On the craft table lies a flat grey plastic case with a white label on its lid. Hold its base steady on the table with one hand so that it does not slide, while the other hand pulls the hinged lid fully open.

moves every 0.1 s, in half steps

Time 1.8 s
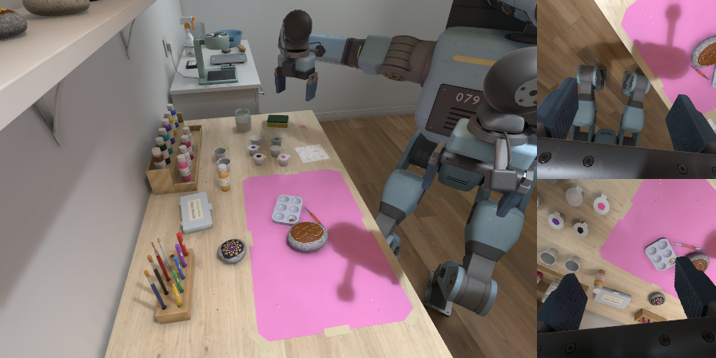C539 R518587458500600500580500439094e521576552 L576580336500600500421500561094e671547307

hold
hold
R498500500500502500500
R494502499500504500500
R492502500498506500500
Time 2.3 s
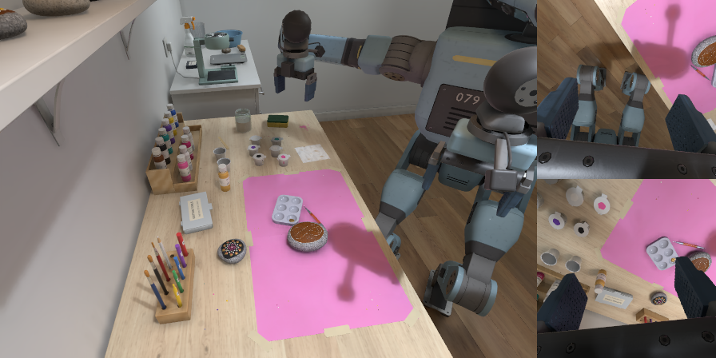C539 R518587458500600500579500438094e521576552 L576580336500600500421500561094e671547307

R488504500498510498500
R484504499498514498500
R481506498498516498500e500512498
R479508498498516498500e500520498
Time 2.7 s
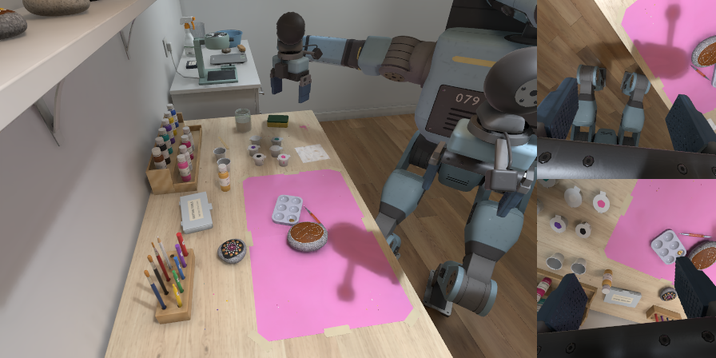C539 R514589457501600498571497430094e522577552 L576580336500600500421500561094e671547307

R475508499498518498500e500518498
R473508497496522499500e502510502
R473512497495524497500e502516500
R471514495495524497500e499522496
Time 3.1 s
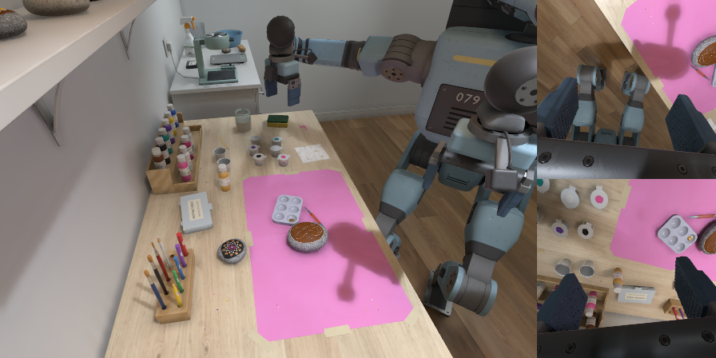C539 R508591457503600494558494419094e522581552 L577580336500600500421500561094e671547307

R468516494497526496500e497520493
R466518494497526496500e499518496
R466518492495526497500e499520494
R468520490497528496500e497522493
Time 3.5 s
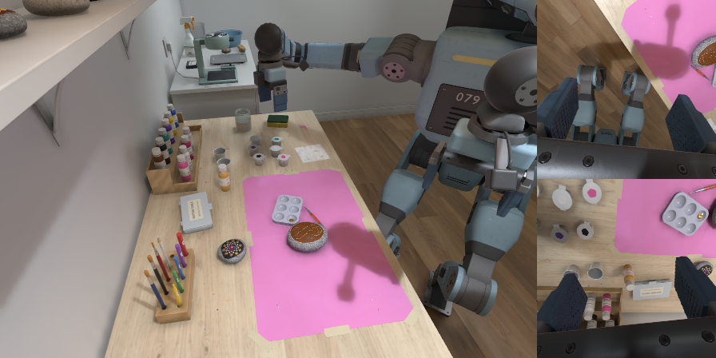C539 R500595456504600491540490409094e521585550 L576580336500600500421500561094e671547307

R467522488497528496500e493522485
R467522486497528496500e493524483
R467522486497528496500e492524481
R468522482497526496500e493520483
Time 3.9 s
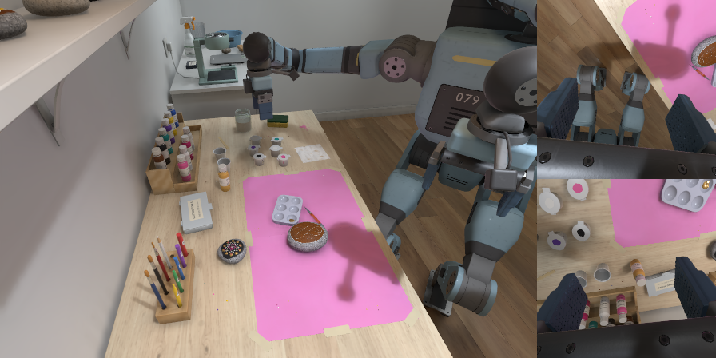C539 R494599453505599489522488403094e520590547 L576579336500600500421500561094e671547307

R470526479499524496500e490518481
R470524479499524496500e490518480
R472522479499524496500e490518478
R475520476500522498500e490516478
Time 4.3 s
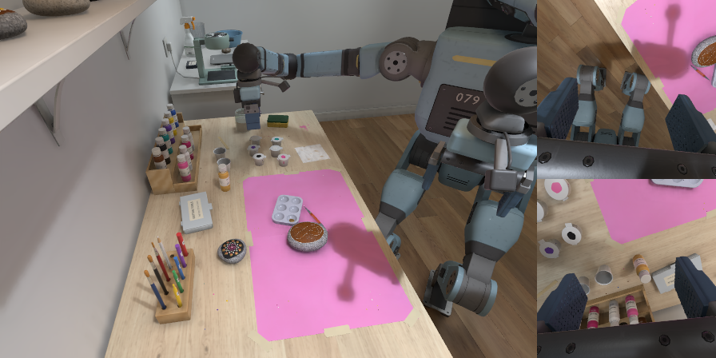C539 R486605448506599487501487401094e517593542 L576580336500600500421500561094e671547307

R477518476500522500500e490514478
R477516476502520500500e490512480
R477516478502518498500e487504476
R479514478500516500500e490506480
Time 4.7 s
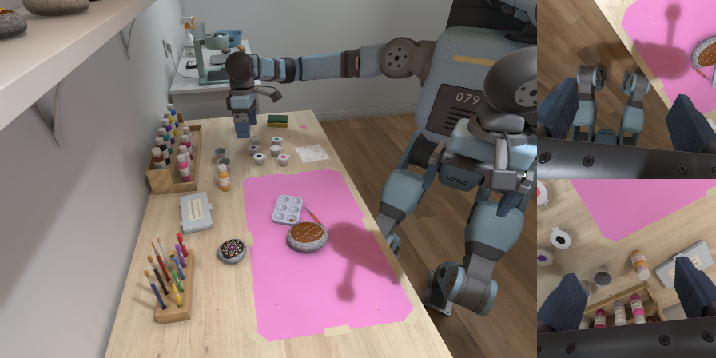C539 R481609443505599487486488402094e515595537 L576580336500600500421500561094e671547307

R484512479500514500500e490504480
R484510481502514500500e490500481
R484508483502512500500e491500483
R487508486500510502500e493500487
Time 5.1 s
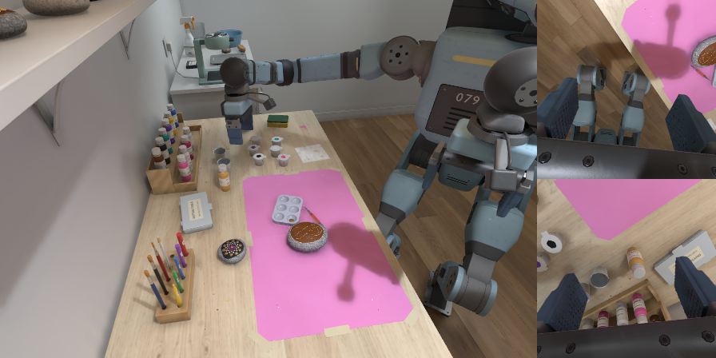C539 R477611439504599488476489404094e512596533 L576580336500600500421500561094e671547307

R491506487500508502500e493498487
R494504489500506500500e496500491
R495504493500506500500e497500493
R495502495e497498496
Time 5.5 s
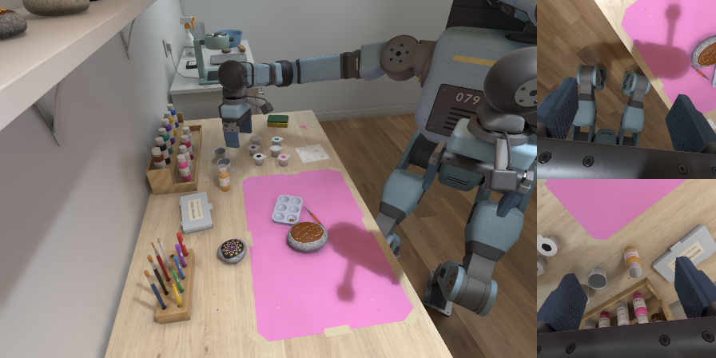C539 R476612437503599488471490405094e511596530 L576580336500600500421500561094e671547307

hold
hold
hold
R486500492500510500500 L476512501504494511496
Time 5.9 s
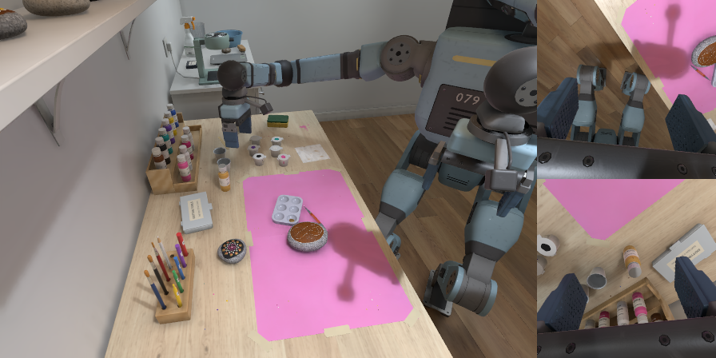C539 R475612436503599488470489405094e511596530 L576580336499600500420499560094e671547307

R471500485500520498500 L447528502507488527491
R457506478500526498500 L425542500511484537500
R450508473498532498500 L413548501513480544490
R448510473498536498500 L407552502513478548500
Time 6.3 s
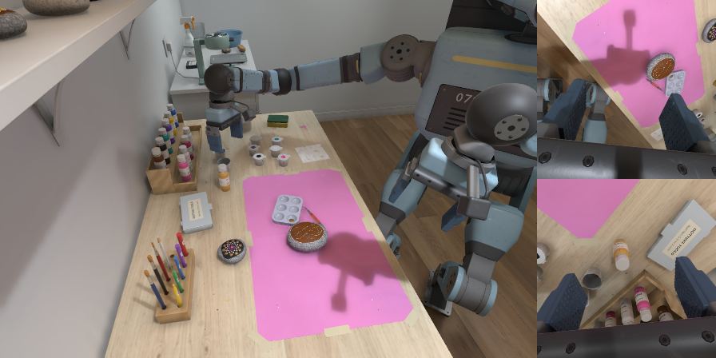C539 R466613431502599486450489414094e509601522 L559589336470595507417470548079e669556306

R450516475498536498500 L409554501514480550494
R450522475498536498500 L413558501514480550500
R452528475498536498500 L414560498516478550494
R457534476498534498500 L418562497516478550500
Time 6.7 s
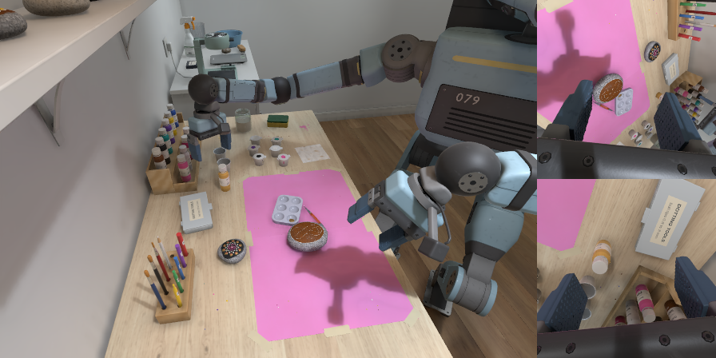C539 R455618426500599485428489431094e507606513 L539602336436577510428437530067e666572307

R459538479498534498500 L422566499514478550495
R462542481498536498500 L427570500514478550500
R466546482498536498500 L433572499514478550500
R469548486498536498500 L440576497514478550500
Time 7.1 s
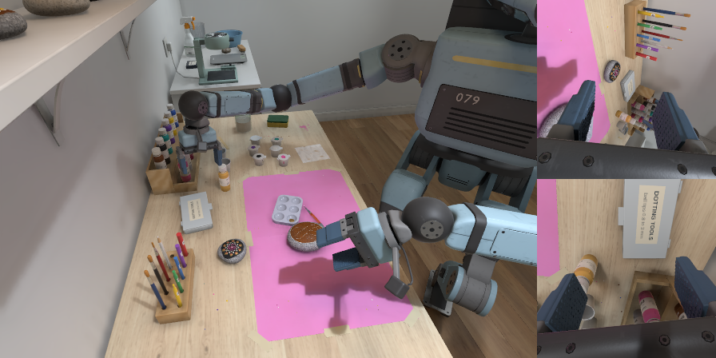C539 R447628422497599483412490454094e507610506 L524617336412547504453412511062e662592311

R473550487498534498500 L447576498514480550500
R477548488498528498500 L459574498512482542500
R482544493498522498500 L471570497508486531500e493642591
R489534496498512500500 L481558498503492518500e492598575
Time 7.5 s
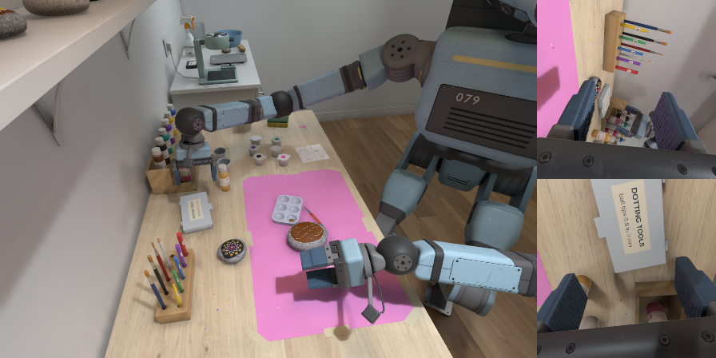C539 R442638420496598483404491472094e508615501 L516633336403522497478402499062e660624327

R491526496 L489546498e493554548
R495514497 L494526499
hold
R500500500500500500500
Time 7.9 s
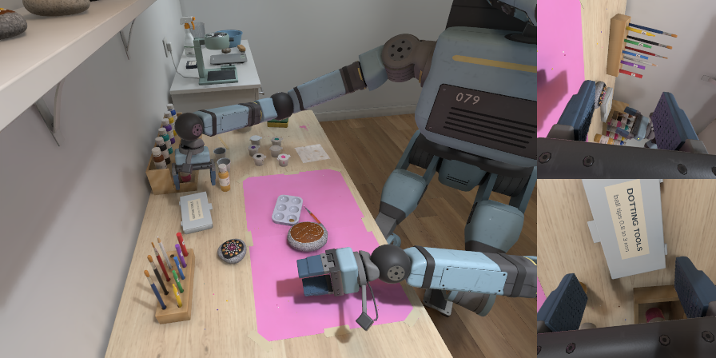C539 R441641420495598482404490473094e509616501 L514637336402521496479402499062e659630333

hold
R500502498
R493518493 L500502500500498500500
R484538489 L500502498500494500500e498522523
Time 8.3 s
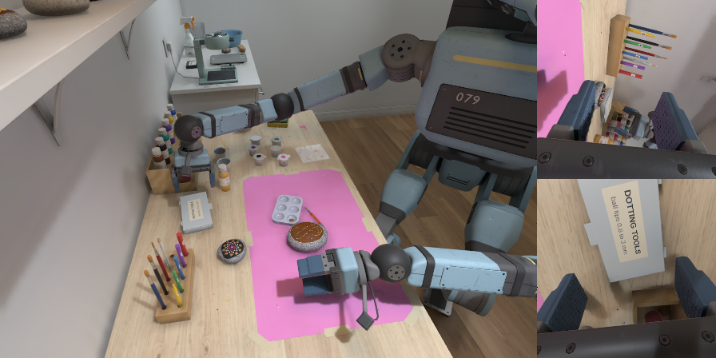C539 R440644418495598482404490473094e509616499 L514637336402520495480402499062e659631333

R483554487 L498502498500492500500e494530534
R488558490 L496502499500492500500e493532536
R495550495 L496502501500492500500e490534543
R498538500 L495504497500490500500e489536551
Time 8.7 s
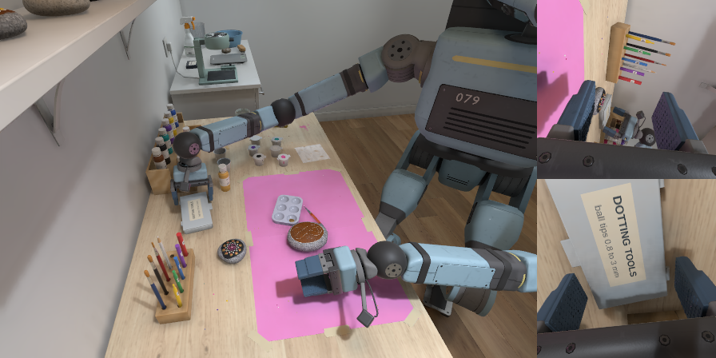C539 R437655417495598483404491473094e510620495 L514638335403521489479402498062e658638341

R498526502 L496502499500492500500e486538564
R500518500 L498504498500494500500e485540572
R500510500 L500504498500494500500e486532566
R500506500 L500504498e489520551
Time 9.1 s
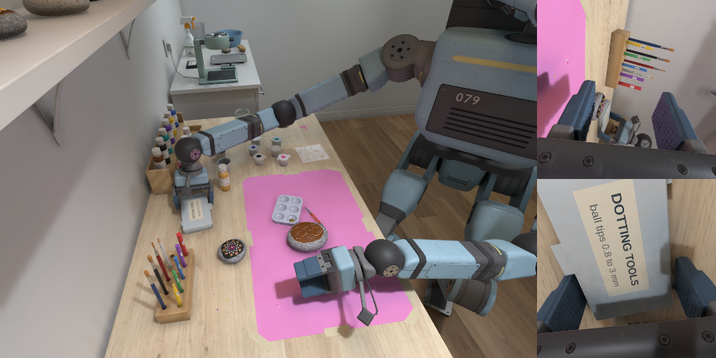C539 R437659417495598482404490473094e511621495 L513638335404521484479402497062e656646355

hold
hold
L500500498500498500500
R500500500500500500460
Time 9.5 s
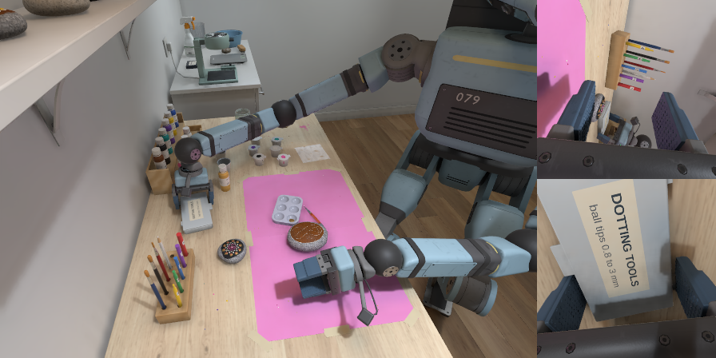C539 R437659417495598482404490473094e511621495 L513639335404521483479402497062e655647359

R500500500500500500460
R500500500500500500460
R500500500500500500460
R500500500500500500490
R500500500500500500490
R500500500500500500490
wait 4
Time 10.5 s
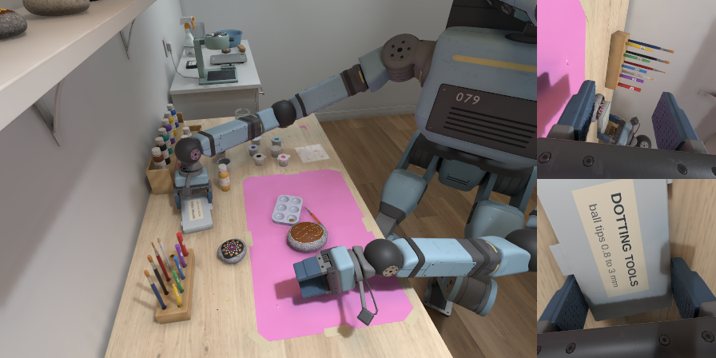C539 R437659417495598482404490473085e511621495 L513639335404521483479402497062e655647359

R502484500
R505466495
R516446479500502500500
R529436462
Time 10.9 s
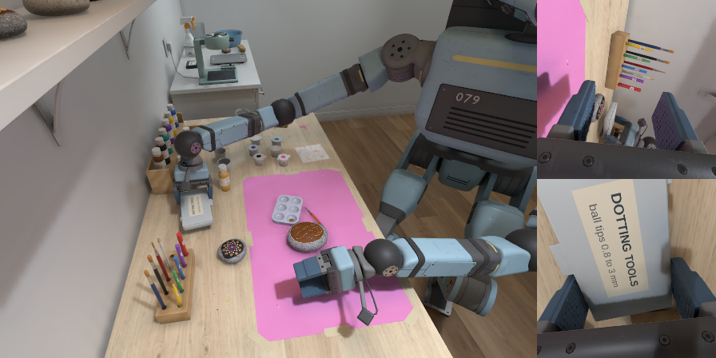C539 R440650414495598483404490474085e510620495 L513639335404521483479402497062e655647359

R542448445500502500500
R550468433500504500500e498500468
R553482429500504500500 L500500500
R555486428
